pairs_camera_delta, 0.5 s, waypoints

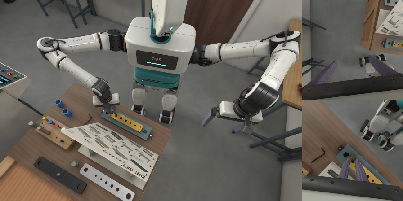R -235 67 914, -3 48 88, 99 -11 9, 22. L 298 110 649, -4 48 88, -98 -19 6, 128. Base. Camera 910, 4 -48 -88

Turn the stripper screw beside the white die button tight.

R: position x=+0 y=+0 z=+0 rotation rx=+1.1 ry=-16.2 rz=-29.2 grip=-22 | L: position x=+0 y=+0 z=+0 | base forward=+0 left=+0 turn_left=+0.0
